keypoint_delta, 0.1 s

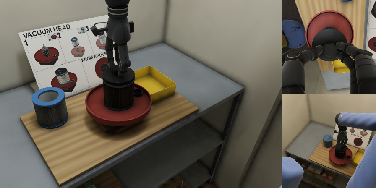R -55 438 740, 1 100 -1, -38 1 92, 32, tips 0 -27 175, 15 28 178, -15 27 178. Base. Camera 679, 3 59 80, 100 -5 0

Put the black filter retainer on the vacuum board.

R500491499494500514505500487t500526488i500478492m500478492 B500500500
